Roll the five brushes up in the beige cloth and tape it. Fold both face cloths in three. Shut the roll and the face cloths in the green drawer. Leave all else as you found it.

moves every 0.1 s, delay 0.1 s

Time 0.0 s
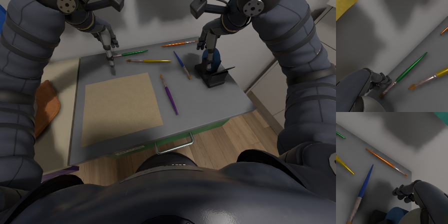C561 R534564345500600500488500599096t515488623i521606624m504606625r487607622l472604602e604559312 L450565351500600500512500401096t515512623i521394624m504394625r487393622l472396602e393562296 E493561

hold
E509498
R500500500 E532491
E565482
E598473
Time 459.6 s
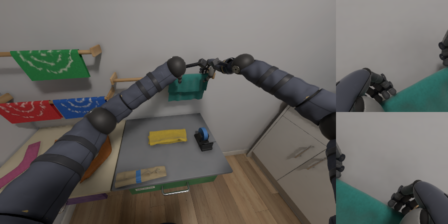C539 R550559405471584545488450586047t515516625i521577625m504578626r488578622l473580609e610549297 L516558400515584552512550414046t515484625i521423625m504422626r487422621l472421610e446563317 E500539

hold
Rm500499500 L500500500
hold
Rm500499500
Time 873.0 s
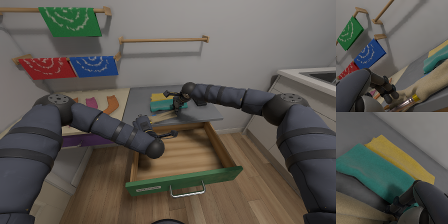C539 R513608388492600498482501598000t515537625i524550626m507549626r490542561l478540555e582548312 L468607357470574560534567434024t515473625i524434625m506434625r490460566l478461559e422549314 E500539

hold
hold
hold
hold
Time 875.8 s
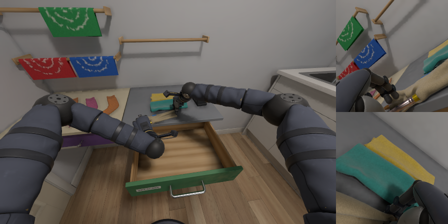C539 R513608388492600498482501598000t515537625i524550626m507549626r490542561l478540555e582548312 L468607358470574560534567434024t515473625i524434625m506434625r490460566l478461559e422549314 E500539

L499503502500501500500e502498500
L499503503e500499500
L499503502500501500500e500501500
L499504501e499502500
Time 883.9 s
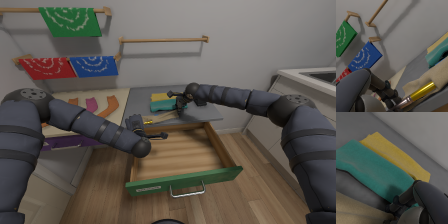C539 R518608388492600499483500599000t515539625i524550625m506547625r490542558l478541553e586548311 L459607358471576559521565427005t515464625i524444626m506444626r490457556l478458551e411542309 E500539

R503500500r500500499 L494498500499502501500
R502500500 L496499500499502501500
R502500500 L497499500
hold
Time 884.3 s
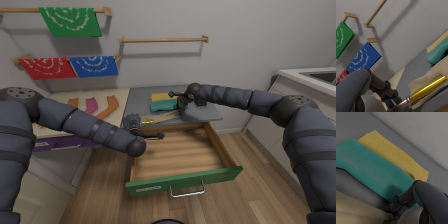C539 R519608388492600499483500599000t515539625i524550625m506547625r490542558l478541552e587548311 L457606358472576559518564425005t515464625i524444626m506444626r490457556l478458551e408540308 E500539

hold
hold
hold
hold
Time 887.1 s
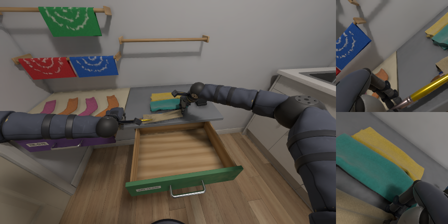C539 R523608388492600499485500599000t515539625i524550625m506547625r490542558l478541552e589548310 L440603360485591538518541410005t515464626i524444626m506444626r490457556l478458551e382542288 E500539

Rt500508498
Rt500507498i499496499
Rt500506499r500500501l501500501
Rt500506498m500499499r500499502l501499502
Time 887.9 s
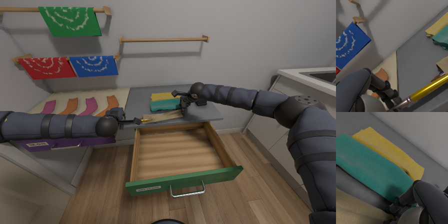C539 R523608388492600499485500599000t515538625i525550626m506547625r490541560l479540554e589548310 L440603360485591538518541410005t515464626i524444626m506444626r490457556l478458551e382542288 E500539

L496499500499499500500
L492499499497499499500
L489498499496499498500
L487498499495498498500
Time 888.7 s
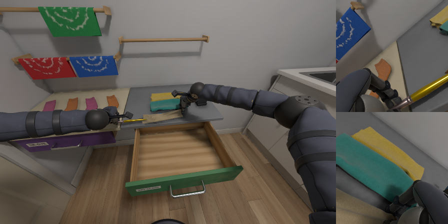C539 R523608388492600499485500599000t515538625i525550625m506547625r490541560l479540554e589548309 L430603359488596526524528407005t515464626i524444626m506444626r490457556l478458551e377541280 E500539

L488500500495499498500
L490502501495499498500
L491503502495499498500
L492504502495500498500
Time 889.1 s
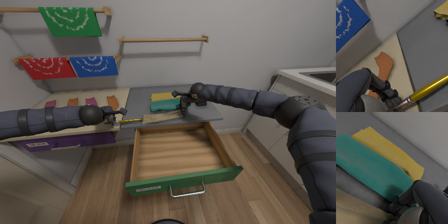C539 R523608388492600499485500599000t515538625i525550625m506547625r490541560l479540554e589548310 L426604359491598518526520406005t515464626i524444626m506444626r490457556l478458551e375541278 E500539

L492504502495500499500
L493504502495500499500
L494503502496500499500
L496503501497499499500
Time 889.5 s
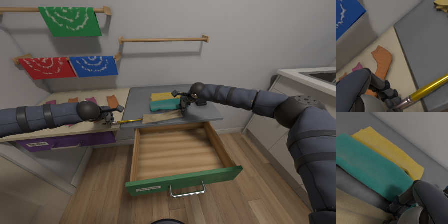C539 R523608388492600499485500599000t515538625i525550625m506547625r490541560l479540554e589548309 L423605360492599511526513404005t515464626i524444626m506444626r490457556l478458551e375541277 E500539

L497502501498499499500
hold
L499500500
hold
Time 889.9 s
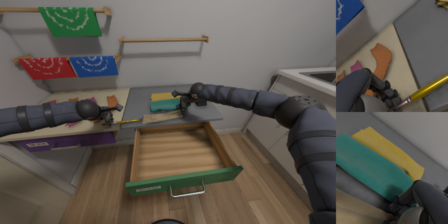C539 R523608388492600499485500599000t515538625i525550625m506547625r490541560l479540554e589548310 L422606360493599510527511404005t515464626i524444626m506444626r490457556l478458551e375541277 E500539

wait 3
L501500500
L501501500
L501501501500500499500
L502502501
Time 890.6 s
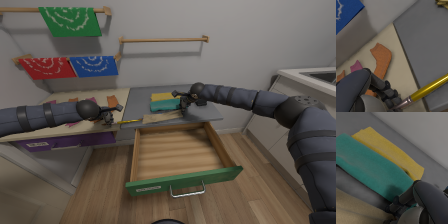C539 R523608388492600499485500599000t515538625i525550625m506547625r490541560l479540554e589548310 L422606360493599509527511404005t515464626i524444626m506444626r490457556l478458551e375541278 E500539

L502502501500500499500
L503502501500500498500
L503502501
L503502501
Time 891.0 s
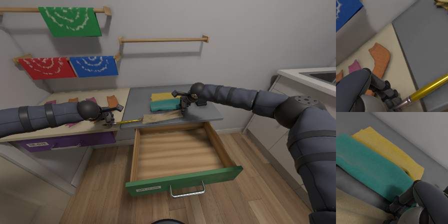C539 R523608388492600499485500599000t515538625i525550625m506547625r490541560l479540554e589548310 L423607361496599509528510404005t515464626i524444626m506444626r490457556l478458551e375542278 E500539

L504501501501500500500
L505500501
L505500501
L504500501
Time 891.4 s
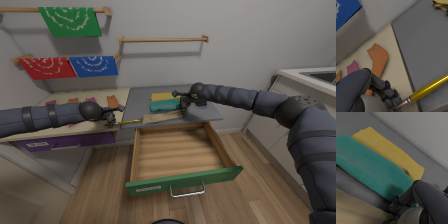C539 R523608388492600499485500599000t515538625i525550625m506547625r490541560l479540554e589548310 L425608361496599510527511404005t515464626i524444626m506444626r490457556l478458551e376542280 E500539

L504500501
L504499501t502482494
L504499501
L504500500
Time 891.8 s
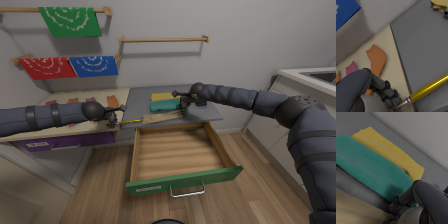C539 R523608388492600499485500599000t515538625i525550625m506547625r490541560l479540554e589548310 L427608362496599510528511405005t515464625i524444626m506444626r490457556l478458551e377541281 E500539

L504500500
L504500501
hold
L501500500
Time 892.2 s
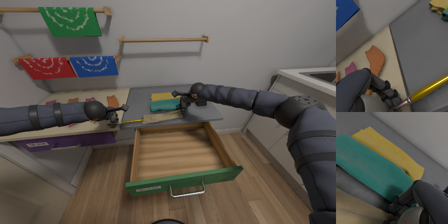C539 R523608388492600499485500599000t515538625i525550625m506547625r490541560l479540554e589548310 L428608362496599510528511404005t515464625i524444626m506444626r490457556l478458551e378541282 E500539

L501500500500500499500
hold
hold
L501500499
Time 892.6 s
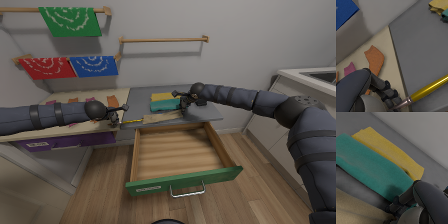C539 R523608388492600499485500599000t515538625i525550625m506547625r490541560l479540554e589548310 L429608362497599510528511404005t515464625i524444626m506444626r490457556l478458551e378541282 E500539

hold
L503499500
L505499500e504496504
L506500500
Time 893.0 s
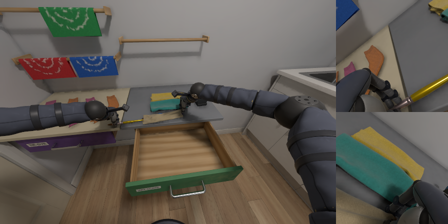C539 R523608388492600499485500599000t515538625i525550625m506547625r490541560l479540554e589548310 L430608362497599510528511405005t515464625i524444626m506444626r490457556l478458551e378541283 E500539

L506500500
L505499500
L506499501
L507500501
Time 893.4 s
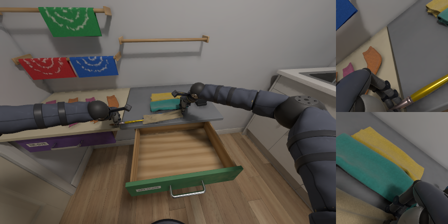C539 R523608388492600499485500599000t515538625i525550625m506547625r490541560l479540554e589548310 L432608362496599510528511404005t515464625i524444626m506444626r490457556l478458551e380540284 E500539

L507500501
L506500501
L506500501
L506500501
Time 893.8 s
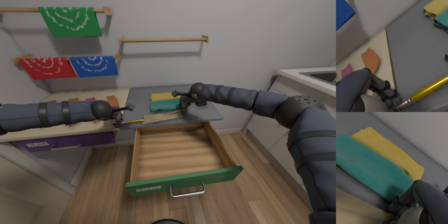C539 R523608388492600499485500599000t515538625i525550625m506547625r490541560l479540554e589548310 L435608363497599510528511405005t515464625i524444626m506444626r490457556l478458551e381540287 E500539

L507500501
L507500501
L506500501
L504499501
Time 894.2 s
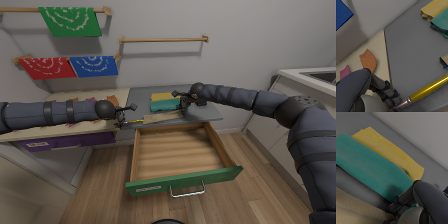C539 R523608388492600499485500599000t515538625i525550625m506547625r490541560l479540554e589548310 L438608363496599510528511405005t515464625i524444626m506444626r490457556l478458551e383540288 E500539

hold
L501500500
L501500500
hold
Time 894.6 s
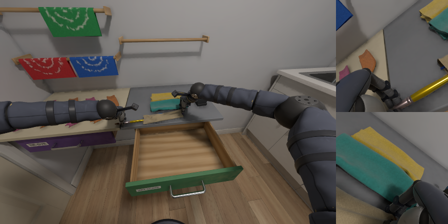C539 R523608388492600499485500599000t515538625i525550625m506547625r490541560l479540554e589548310 L438608363497599510528511404005t515464625i524444626m506444626r490457556l478458551e383540289 E500539

hold
hold
hold
hold
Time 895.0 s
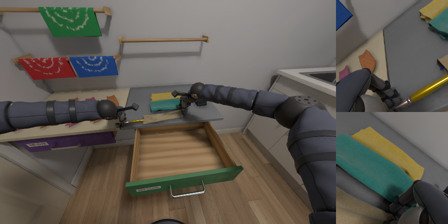C539 R523608388492600499485500599000t515538625i525550625m506547625r490541560l479540554e589548310 L439608363497599510528511404005t515464625i524444626m506444626r490457556l478458551e383540289 E500539

hold
hold
hold
hold
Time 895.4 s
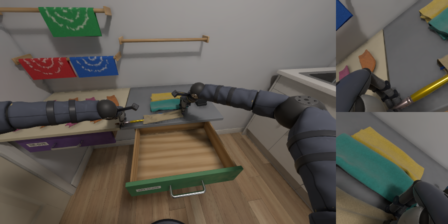C539 R523608388492600499485500599000t515538625i525550625m506547625r490541560l479540554e589548310 L439608363497599510528511404005t515464625i524444626m506444626r490457556l478458551e383540289 E500539

L501500500
L502500500
L503500500
L504499500
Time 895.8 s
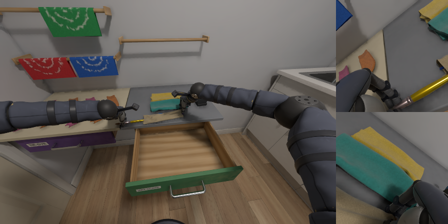C539 R523608388492600499485500599000t515538625i525550625m506547625r490541560l479540554e589548310 L439608363497599510528511404005t515464625i524444626m506444626r490457556l478458551e384540289 E500539

L505499500
L506500500500501500500
L507500501e505496504
L507500501
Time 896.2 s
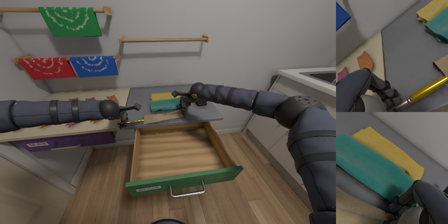C539 R523608388492600499485500599000t515538625i525550625m506547625r490541560l479540554e589548310 L442608364497599510527511404005t515464625i524444626m506444626r490457556l478458551e386539291 E500539

L507500501
L506501501
L506500502
L507500502
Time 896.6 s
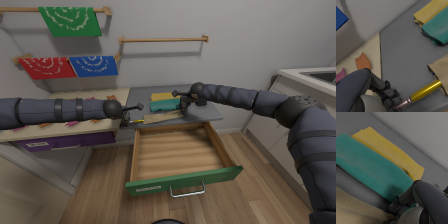C539 R523608388492600499485500599000t515538625i525550625m506547625r490541560l479540554e589548310 L445608364497599510527511404005t515464625i524444626m506444626r490457556l478458551e388539293 E500539

L507500501
L507500501
L506499501500501499500
L506500501
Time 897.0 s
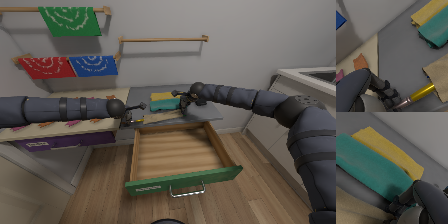C539 R523608388492600499485500599000t515538625i525550625m506547625r490541560l479540554e589548309 L447608365497599510526510404005t515464625i524444626m506444626r490457556l478458551e389539295 E500539

L504500501
L503500501
hold
hold
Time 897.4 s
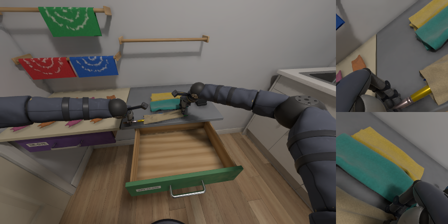C539 R523608388492600499485500599000t515539625i525550625m506547625r490541560l479540554e589548309 L449608365497599510526510404005t515464625i524444626m506444626r490457556l478458551e390539295 E500539

hold
hold
hold
hold
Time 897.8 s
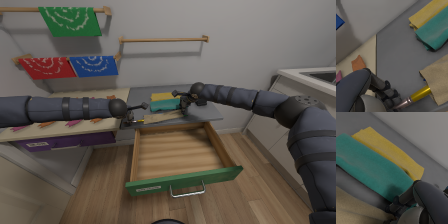C539 R523608388492600499485500599000t515539625i525550625m506547625r490541560l479540554e589548309 L449608365497599510526510404005t515464625i524444626m506444626r490457556l478458551e390539295 E500539

hold
hold
hold
hold
hold
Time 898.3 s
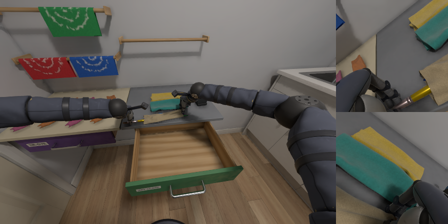C539 R523608388492600499485500599000t515539625i525550625m506547625r490541560l479540554e589548309 L449608365497599510526510404005t515464625i524444626m506444626r490457556l478458551e390539295 E500539

hold
Lt504482493i498508497m500508496
hold
hold
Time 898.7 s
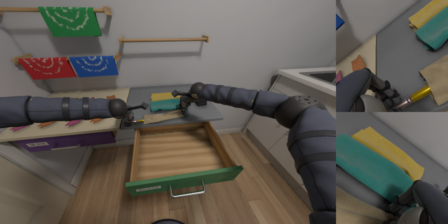C539 R523608388492600499485500599000t515539625i525550625m506547625r490541560l479540554e589548310 L449608365497599510526510404005t515464625i524444626m507444626r490457556l478458551e390539295 E500539

hold
hold
hold
hold
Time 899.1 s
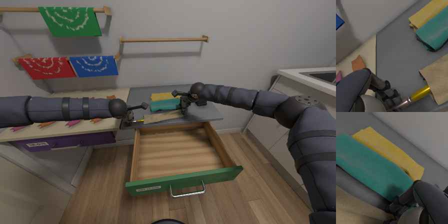C539 R523608388492600499485500599000t515539625i525550625m506547625r490541560l479540554e589548310 L449608365497599510526510404005t516464625i524444626m507444625r490457556l478458551e390539295 E500539

hold
hold
hold
hold
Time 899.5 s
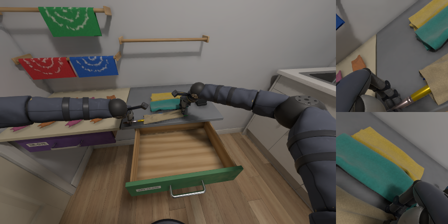C539 R523608388492600499485500599000t515539625i525550625m506547625r490541560l479540554e589548310 L449608365497599510526510404005t516464625i524444626m507444625r490457556l478458551e390539295 E500539

hold
hold
hold
hold
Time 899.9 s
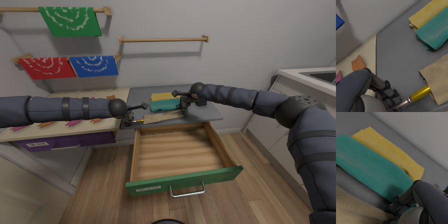C539 R523608388492600499485500599000t515539625i525550625m506547625r490541560l479540554e589548310 L449608365497599510526510404005t516464625i524444626m507444625r490457556l478458551e390539295 E500539

hold
hold
hold
hold
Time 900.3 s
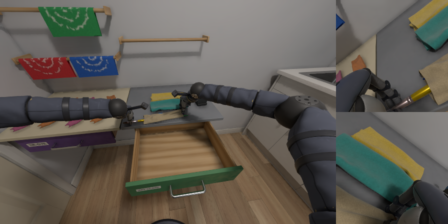C539 R523608388492600499485500599000t515539625i525550625m506547625r490541560l479540554e589548310 L449608365497599510526510404005t516464625i524444626m507444625r490457556l478458551e390539295 E500539

hold
hold
hold
hold
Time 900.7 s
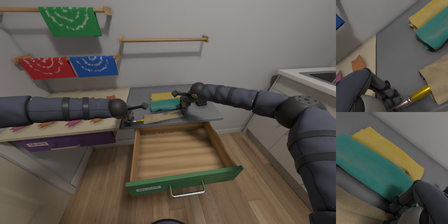C539 R523608388492600499485500599000t515539625i525550625m506547625r490541560l479540554e589548310 L449608365497599510526510404005t516464625i524444626m507444625r490457556l478458551e390539295 E500539

hold
hold
hold
hold
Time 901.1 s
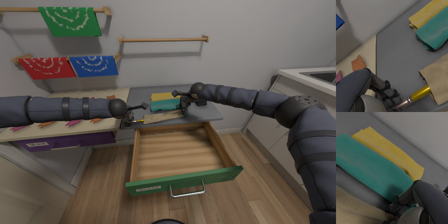C539 R523608388492600499485500599000t515539625i525550625m506547625r490541560l479540554e589548310 L449608365497599510526510404005t516464625i524444626m507444625r490457556l478458551e390539295 E500539

hold
hold
Lt502482494i498507497
hold
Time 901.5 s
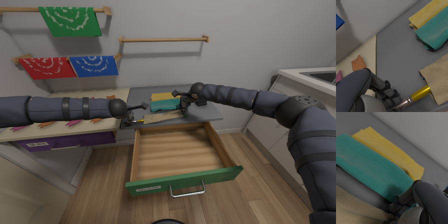C539 R523608388492600499485500599000t515539625i525550625m506547625r490541560l479540554e589548310 L449608365497599510526510404005t516464625i524444626m507444625r490457556l478458551e390539295 E500539

hold
hold
hold
hold
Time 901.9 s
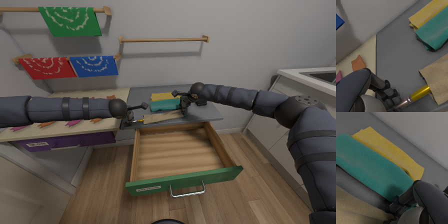C539 R523608388492600499485500599000t515539625i525550625m506547625r490541560l479540554e589548310 L449608365497599510526510404005t515464625i524444626m507444625r490457556l478458551e390539295 E500539

hold
hold
hold
hold
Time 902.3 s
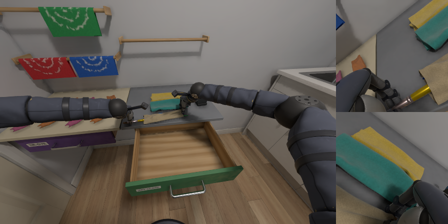C539 R523608388492600499485500599000t515539625i525550625m506547625r490541560l479540554e589548310 L449608365497599510526510404005t515464625i524444626m507444625r490457556l478458551e390539295 E500539

hold
hold
hold
hold
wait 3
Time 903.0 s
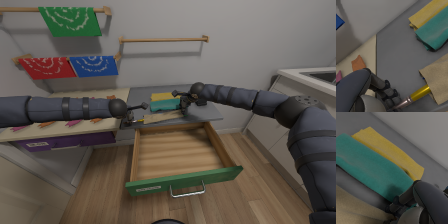C539 R523608388492600499485500599000t515539625i525550625m506547625r490541560l479540554e589548310 L449608365497599510526510404005t515464625i524444626m507444625r490457556l478458551e390539295 E500539

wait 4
Li499507498m498508496
hold
hold
hold
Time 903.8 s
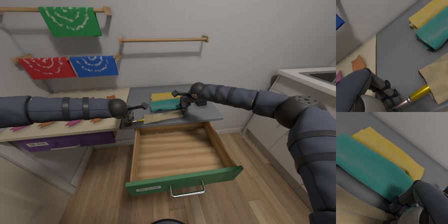C539 R523608388492600499485500599000t515539625i525550625m506547625r490541560l479540554e589548310 L449608365497599510526510404005t515464625i524444626m506444625r490457556l478458551e390539295 E500539

hold
hold
hold
hold
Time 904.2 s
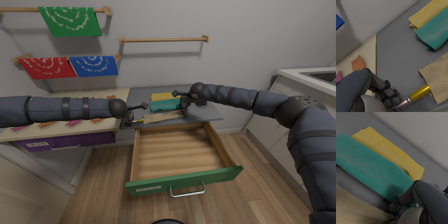C539 R523608388492600499485500599000t515539625i525550625m506547625r490541560l479540554e589548310 L449608365497599510526510404005t515464625i524444626m505444625r490457556l478458551e390539295 E500539

hold
hold
hold
hold
L499500500
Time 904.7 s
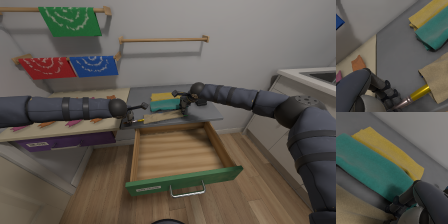C539 R523608388492600499485500599000t515539625i525550625m506547625r490541560l479540554e589548310 L449608365497599510526510404005t515464625i524444626m505444625r490457556l478458551e390539295 E500539

L498500499
L497499499500501500500
L497499499500502500500
L499500499500502500500
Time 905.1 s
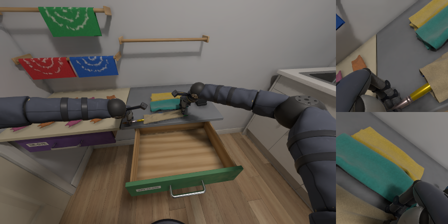C539 R523608388492600499485500599000t515539625i525550625m506547625r490541560l479540554e589548310 L448608365498599510525510404005t515464625i524444626m505444625r490457556l478458551e389539294 E500539

L502500500500503500500
L505500501
L506500501
L506500501
